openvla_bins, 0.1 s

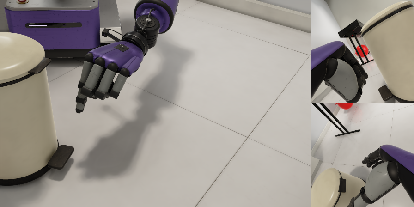R -675 -215 907, 84 51 17, -41 81 -42, 168, tips 26 -18 216, 37 182 218, 7 183 219, -22 184 213, -49 181 180. L -212 7 1000, -43 90 0, 20 9 98, 0, tips 36 -77 140, 30 -84 218, 11 -77 130, -17 -70 116, -39 -68 105. Camera 803, 5 -80 -59

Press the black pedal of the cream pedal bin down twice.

128 128 128 128 128 128 255 128 128 128 128 128 128 128 128 128 128 128 128 128 128 128 128 128 128 128 128 127 0 128 128 128 128 128 128 128 128 128 128 128 128 128 128 128
